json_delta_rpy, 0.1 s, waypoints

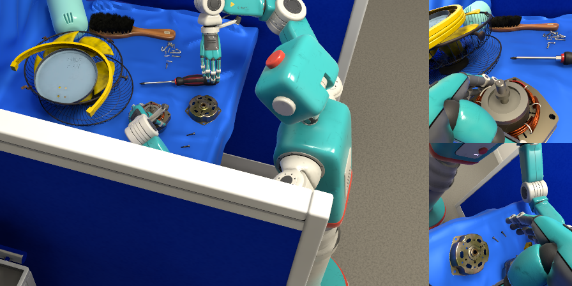R 334 -179 130, -3 -3 -100, -33 94 -1, 63, tips 10 -18 75, 14 79 76, 2 80 77, -9 80 74, -19 77 60. L 459 -55 35, -32 -58 -75, -88 48 0, 63, tips 11 11 80, 14 -70 82, 3 -71 82, -9 -71 79, -19 -76 62. Camera 67 981 1457, 12 -57 -81, -96 -27 4

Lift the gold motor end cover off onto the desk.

{"right": {"position": {"x": 0.2, "y": 0.0, "z": -0.2}, "rotation": {"roll": 0.2, "pitch": -0.3, "yaw": 0.0}, "thumb": {"thumb_x": 0.2, "thumb_y": -0.7, "thumb_z": 0.0}, "middle": {"middle_x": 0.0, "middle_y": 0.0, "middle_z": 0.1}, "little": {"little_x": 0.2, "little_y": -0.4, "little_z": 0.3}}, "left": {"position": {"x": -0.1, "y": -0.3, "z": 1.1}, "rotation": {"roll": -0.3, "pitch": -0.1, "yaw": 0.0}, "grip": 0.89, "thumb": {"thumb_x": -0.6, "thumb_y": -24.1, "thumb_z": 2.3}, "index": {"index_x": -1.0, "index_y": 14.7, "index_z": 2.9}, "middle": {"middle_x": 0.1, "middle_y": 9.5, "middle_z": 1.0}, "ring": {"ring_x": 1.2, "ring_y": 5.6, "ring_z": 1.2}, "little": {"little_x": 0.0, "little_y": 0.1, "little_z": 0.2}}}
